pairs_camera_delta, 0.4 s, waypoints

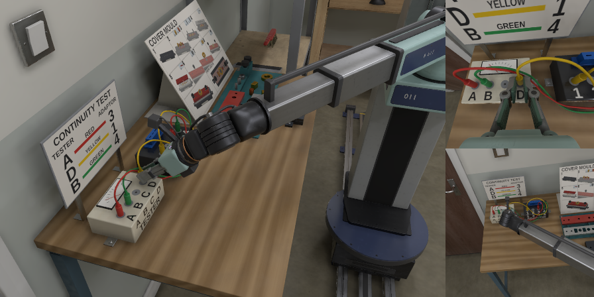R -179 59 862, -75 39 54, 28 -55 79, 13. Base. Camera 661, -1 -79 -61

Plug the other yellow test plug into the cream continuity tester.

position x=-1 y=+14 z=+11 rotation rx=+0.0 ry=+0.1 rz=-0.1 grip=-13
